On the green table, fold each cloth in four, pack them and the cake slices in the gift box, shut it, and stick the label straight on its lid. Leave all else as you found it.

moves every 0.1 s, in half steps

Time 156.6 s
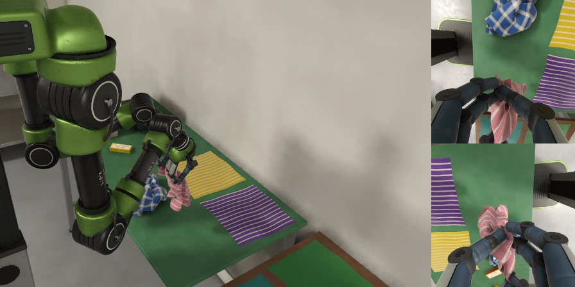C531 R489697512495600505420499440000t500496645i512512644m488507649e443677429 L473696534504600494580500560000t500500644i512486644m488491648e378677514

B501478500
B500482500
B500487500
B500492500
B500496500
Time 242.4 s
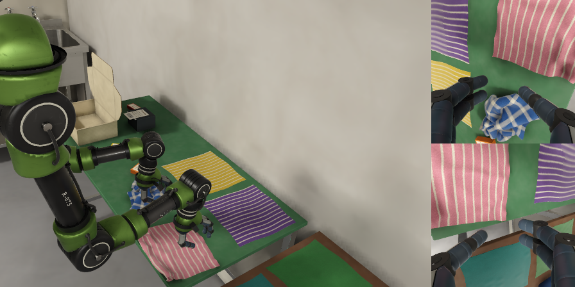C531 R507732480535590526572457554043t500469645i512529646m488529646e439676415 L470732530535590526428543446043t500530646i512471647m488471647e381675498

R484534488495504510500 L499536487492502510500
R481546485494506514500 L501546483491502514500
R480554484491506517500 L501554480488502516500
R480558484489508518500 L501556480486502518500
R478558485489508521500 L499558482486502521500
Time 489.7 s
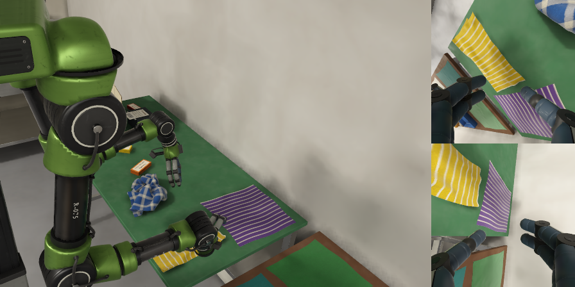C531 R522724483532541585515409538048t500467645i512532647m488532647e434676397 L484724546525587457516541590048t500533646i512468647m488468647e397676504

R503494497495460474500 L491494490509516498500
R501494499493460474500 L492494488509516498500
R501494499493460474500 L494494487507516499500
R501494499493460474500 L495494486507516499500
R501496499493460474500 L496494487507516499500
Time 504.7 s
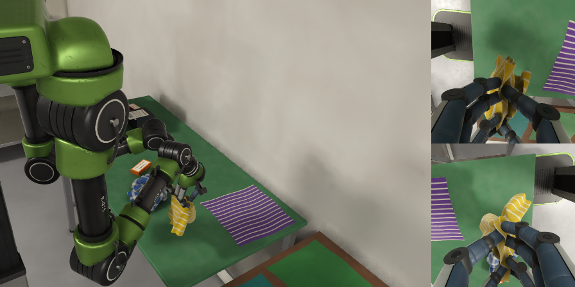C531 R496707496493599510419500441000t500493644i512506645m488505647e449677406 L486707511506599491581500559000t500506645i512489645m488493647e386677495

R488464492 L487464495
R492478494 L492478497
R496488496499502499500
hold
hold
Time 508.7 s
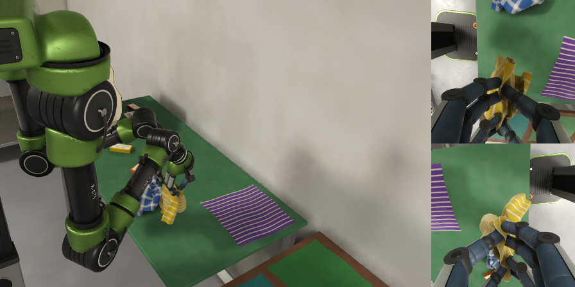C531 R486702506493599509419500441000t500493644i512506645m488505647e442677416 L475702520506599491581501559000t500506645i512489645m488493647e379677504

B497535500
B497540500
B497544500
B497547500
B496550500
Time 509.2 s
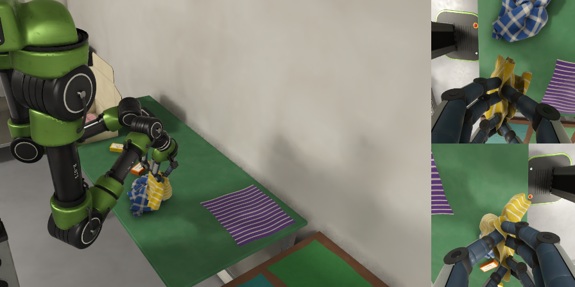C531 R471702523493599509419500442000t500493644i512506645m488505647e427677433 L460702538506599491581501559000t500506645i512489645m488493647e364677521

B496554501
B495557501
B495559500
B495561500
B496564500
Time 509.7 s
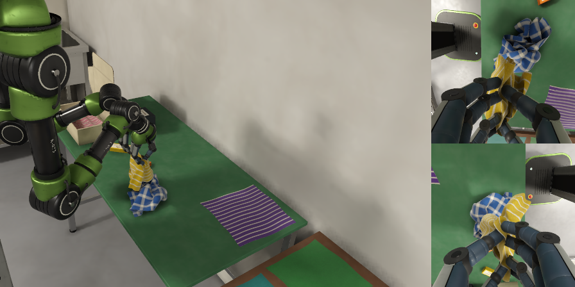C531 R449702548493599509419500441000t500493644i512506645m488505647e407677457 L439702562506599491581501559000t500506645i512489645m488493647e344677545

B496566500
B495567500
B494568501
B494570501
B495571500
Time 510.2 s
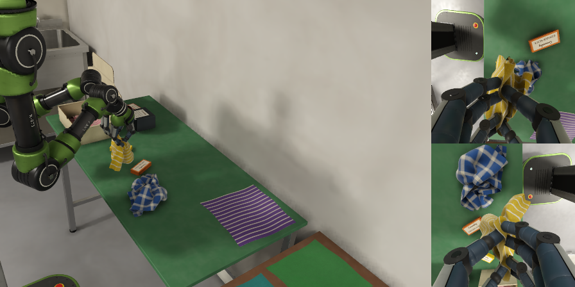C531 R425702576493599509419500441000t500493644i512506645m488505647e383677485 L415702591506599491581501559000t500506645i512489645m488493647e319677573

B495571500
B495570500
B494570500
B495570500
B495570500
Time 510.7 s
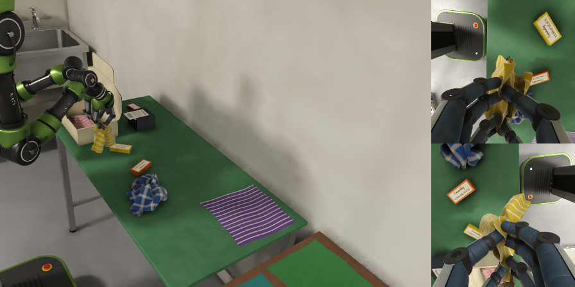C531 R400702606493599509419500441000t500493644i512506645m488505647e358677514 L390702620506599491581501559000t500506645i512489645m488493647e294677602

B495568500
B495566501
B495565501
B495563500
B495561500
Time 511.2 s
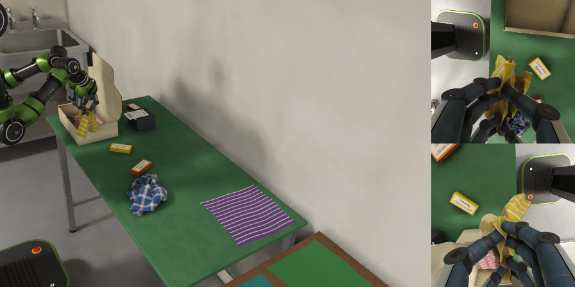C531 R376702633493599509419500441000t500493644i512506645m488505647e334677542 L366702647506599491580501559000t500506645i512489645m488493647e271677630

B496558500
B496555500
B496552500
B496549500
B496546500
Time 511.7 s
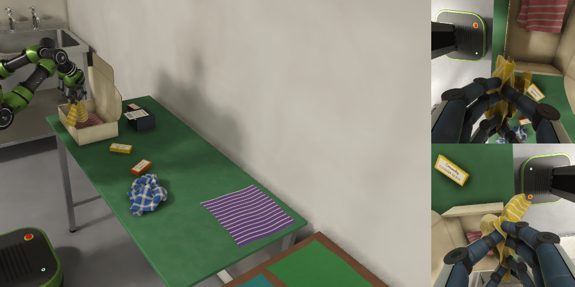C531 R357702655493599509419500441000t500493644i512506645m488505647e315677564 L347702669506599491580501559000t500506645i512489645m488493647e251677652

B497542500
B497538500
B497534501
B498530501
B499526500
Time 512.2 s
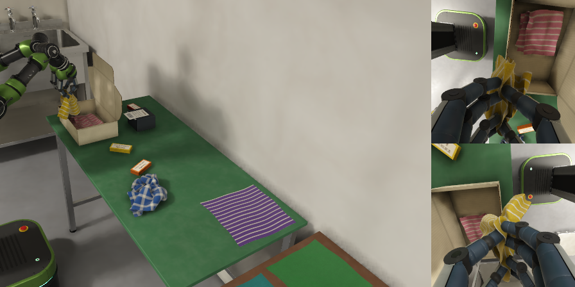C531 R345702670493599509419500441000t500493644i512506645m488505647e302677580 L334702684506599491580501560000t500506645i512489645m488493647e238677667

B498521500
B498517500
B499512500
B500507500
hold
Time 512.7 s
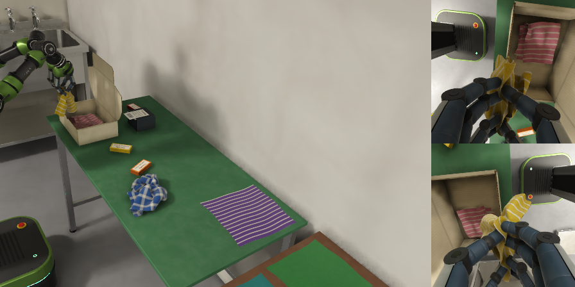C531 R340702675494599509419500441000t500493644i512506645m488505647e296677586 L330702689506599491580501560000t500506645i512489645m488493647e233677674

hold
hold
hold
hold
hold
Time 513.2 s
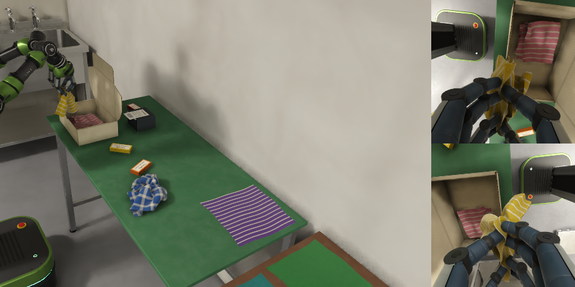C531 R341702675493599509419500441000t500493644i512506645m488505647e296677586 L330702689506599491580501560000t500506645i512489645m488493647e233677674

R497498500 L497498500
hold
hold
hold
hold
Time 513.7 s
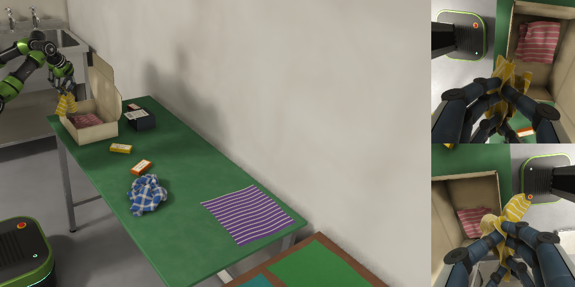C531 R341702675493599509419500441000t500493644i512506645m488505647e296677586 L330702689506599491580501560000t500506645i512489645m488493647e233677674

hold
L497500500
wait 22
R495500491499500501500 L495500491499500501500
R491502481498500504500 L491502481497500503500
R484506468497500506500 L486504467496500504500
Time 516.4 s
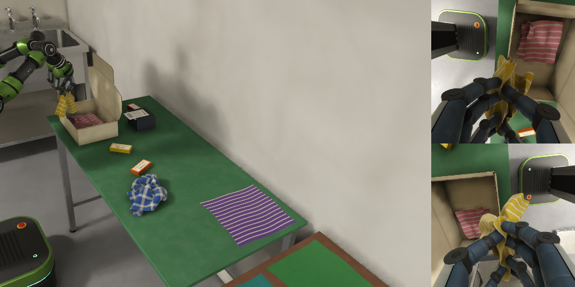C531 R340702673492599509419499441000t500494644i512506645m488505647e296677585 L330703687505599490580502560000t500506645i512489645m488493647e232677674

R482508460495500507500m500475486 L482506457494500505500
R479512454494500508500 L478510452494500508500
R478514452492500510500 L478514452492500510500
R475518455492500512500 L477518454492500510500
R474522459492500512500 L475524458490500509500
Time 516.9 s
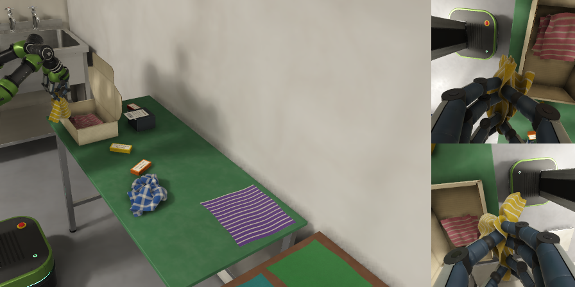C531 R335706664485599504420490441000t500494644i512506645m488504647e293677579 L325706677499599485580510559000t500506645i512489645m488493647e231677673

R472530466492500512500 L473530465490500509500
R472534472492500510500 L470534470491500508500
R471540477494500508500 L471538477494500508500
R474544480495500507500 L474542480495500507500
R478548485495500507500 L478548485495500507500
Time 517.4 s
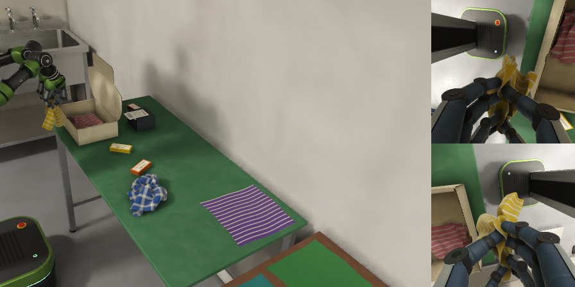C531 R330714658479598499421482442000t500494644i512506645m488504647e290677574 L320714672493598480579518559000t500506645i512490645m488493647e227677673

R484550488495500507500 L485550489495500507500
R493552495 L493552495
R501552501 L501552501
R508552506 L508552506
R515548511 L514550512
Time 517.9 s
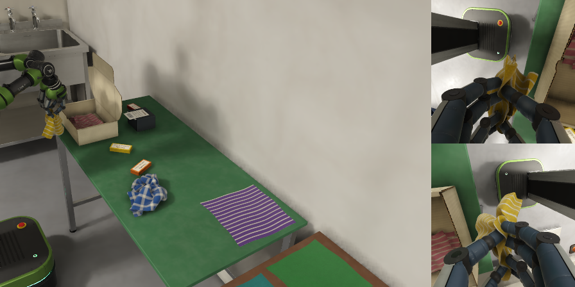C531 R330725658476597497421479442000t500494644i512506645m488504647e290677573 L320725672490597478578521558000t500505645i512490645m488493647e225677673

R522542515500500500500 L522542518
R530534521499500501500 L529534523499500501500
R536526527 L537526526
R540520529499500501500 L538520530497500503500
R541516530499500501500 L541514530
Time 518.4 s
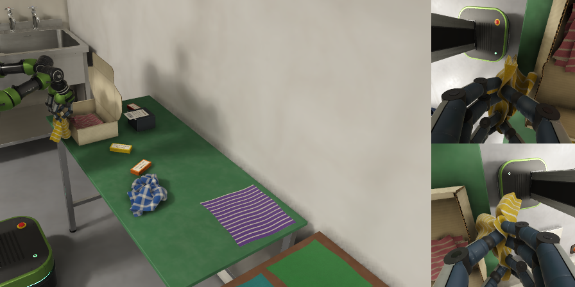C531 R337732663475597497421477442000t500494644i512506645m488504647e293677580 L327732677489597476578523558000t500505645i512490645m488493647e232677673

R541512530499500501500 L541512530499500501500
R541512530499500501500 L541512530
R541512530499500501500 L541512530499500501500
R541510530 L541510530
R542510532 L541510530
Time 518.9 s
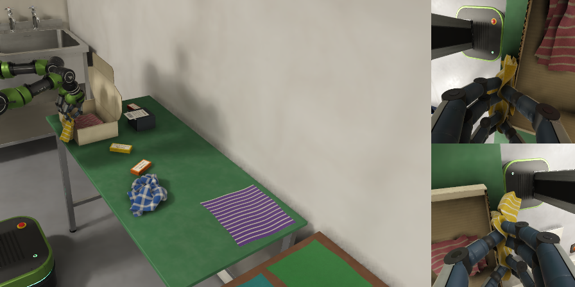C531 R345734669473596495422476443000t500494644i512506645m488504647e299677589 L335734683488596475578525558000t500505645i512490645m488493647e242677675

R542510532 L542510532
R541512530 L541512530
R540514529 L541514530
R540518529 L538518530
R538522527 L537522529
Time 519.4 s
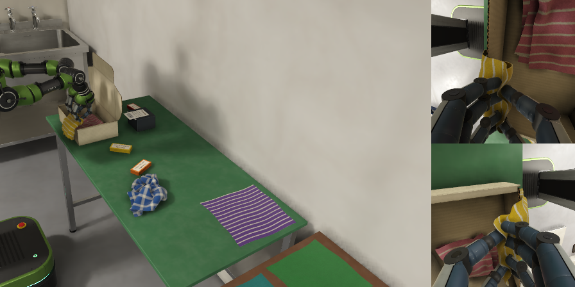C531 R355738677473596495422475443000t500494644i512506645m488504647e305676598 L345738690487596475578525557000t500505645i512490645m488493647e252675677

R536526527 L536526527501500499500
R534528526 L536530527
R534530526503500497500 L534530526503500497500
R533532524505500493500 L533532524505500493500
R533532524508500490500 L532532523508500490500
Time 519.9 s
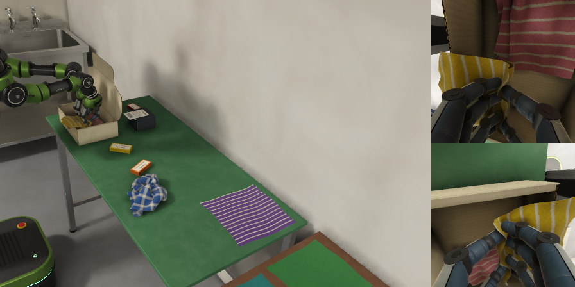C531 R362744682474597496422477442000t500494644i512506645m488504647e311674605 L352744695488596476578524558000t500505645i512490645m488494647e261672680

R532532523509500486500 L530532524509500486500
R530534521511500485500 L529532523511500485500
R530534521512500484500 L529534523512500484500
R532532523515500481500 L532532523515500481500
R532532523516500480500 L532534523515500478500
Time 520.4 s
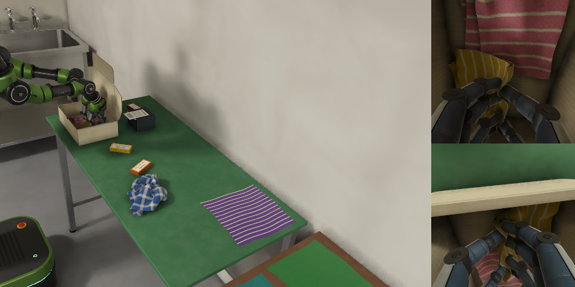C531 R369751687484599503420489441000t500494644i512506645m488504647e313673608 L359751701499599484580511559000t500505645i512490645m488493647e264671681

R529532523517500477500 L529532523517500477500
R525528518515500478500 L523528519515500478500
R518520514514500482500 L518520514514500482500
R510512508 L510510508
L503504503
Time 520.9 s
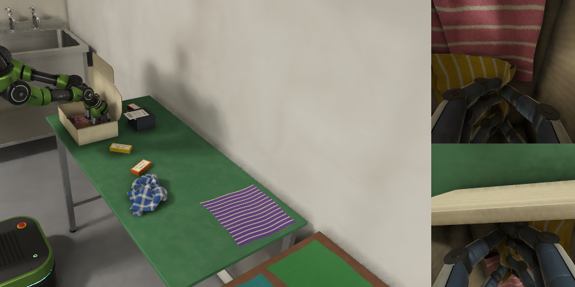C531 R375757691498599514420506441000t500494644i512506645m488504647e313673608 L365757705512599494580494559000t500505645i512490645m488493647e265670681

hold
hold
hold
R499498499500500497500t500523486i500485492m500478488 L499498499501500499500t500476484i500516492m500522488
Rt500508494i500497497m500493494 Lt500492493i500505497m500508494
R497498497502500496500t500490500i500511501m500511499 L499498499502500496500t500511500i500493501m500491499
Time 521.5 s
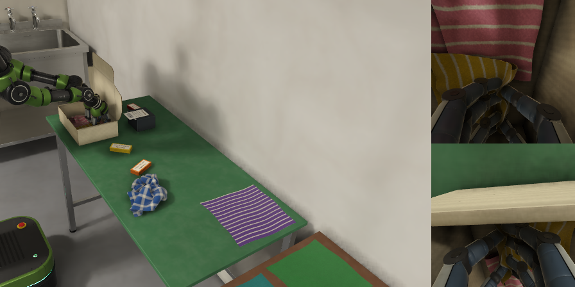C531 R375757692499599514420507441000t500494644i512506645m488505647e313673608 L365757705513599495580493559000t500505644i512490645m488493647e265670681

R497498497504500496500t500484502i500516502m500517500 L499498499503500494500t500517501i500488502m500485500
R499498496504502496500t500481503i500517503m500518501 L497500497503500494500t500519502i500486502m500483500
R500498497503502494500t500489502i500509502m500511501 L497500497503500494500t500511501i500492501m500490500
R499498499503500494500t500497500i500503500m500504500 L497498497504500496500t500504500m500496500
L499498499
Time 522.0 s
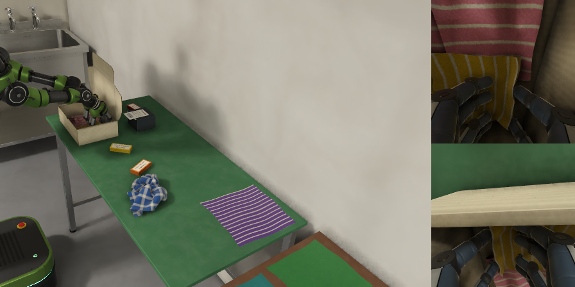C531 R375757691502599516420512441028t500477646i512522647m488522647e312674606 L365757705517599497580488559029t500523645i512478646m488478646e263671680

Lt500499500
R499500499501500499500 Li500501500m500501500
hold
hold
hold
R497486500499500501500 L497486500
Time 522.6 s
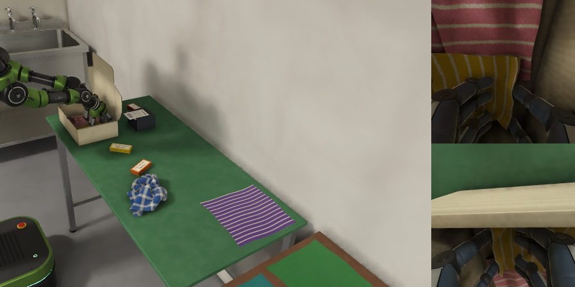C531 R375757691503598517420513441028t500477645i512522646m488522647e311674606 L365757705517599498580488559027t500523645i512479646m488478646e263671680

R496472498 L496472498497500500500
R494452497497500506500 L494454497497500503500
R492440494497500506500 L492440497496500504500
R492430494495500507500 L490430495497500506500
R491428490495500507500 L486428494495500507500
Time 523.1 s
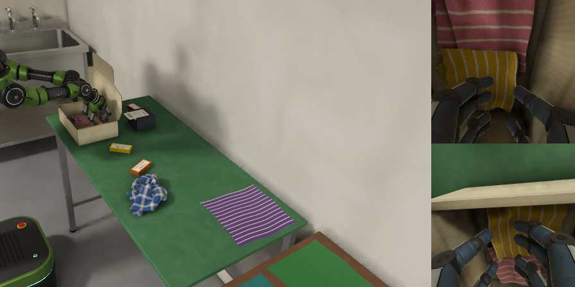C531 R374749691501599516420510441028t500477645i512522646m488522647e310674604 L364750705515599496580490559027t500523645i512479646m488478646e259673679

R491428487495500507500 L483428494495502507500
R488428484495500507500 L480430493495502507500
R485430484495500507500 L479428492496500504500
R481430482 L476430489496500504500
R478432479496500504500 L472432487496500504500
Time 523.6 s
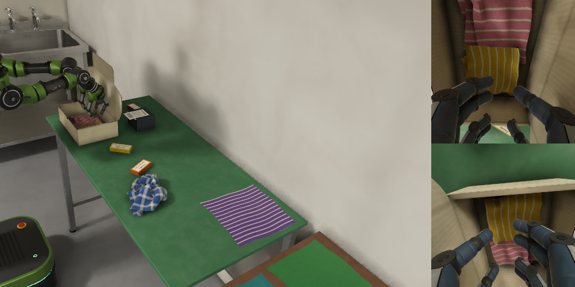C531 R372734688496599513419504441028t500477645i512522646m488522647e308675601 L361734703512599493581495559027t500523645i512479646m488478646e255674679

R478432476 L471434486497500506500
R478434476497500503500 L470434484
R476436476498500504500 L470436484498500504500
R478446479498500504500 L474444486
R484456485 L479458489497500503500
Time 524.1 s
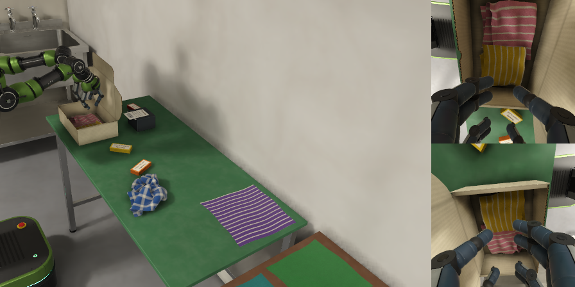C531 R368721683494599511419502441028t500477645i512522646m488522647e305676597 L355721700509599491581498559027t500523645i512479646m488478646e251675678

R491474490 L486474494
R495486494499500501500
R497496497
hold
hold
